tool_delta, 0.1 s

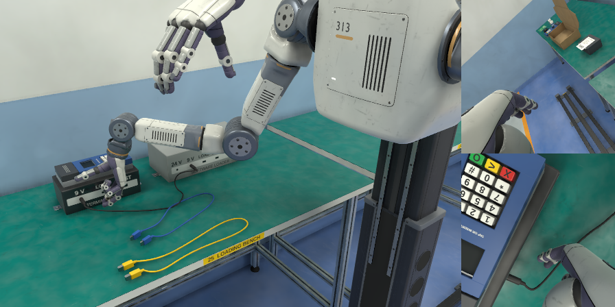R -406 593 1010, -80 53 -29, 47 85 26, 96, tips 16 -12 123, 24 106 124, 6 104 125, -10 40 66, -22 39 59. L -51 151 592, 0 100 0, 82 0 57, 96, tips 15 12 123, 21 -106 124, 4 -106 125, -13 -107 122, -28 -104 102. Base. Camera 677, 0 43 90, 100 1 0

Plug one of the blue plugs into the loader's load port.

R499500500500500499500t499502501i500496500m500498500r500500500l501500500
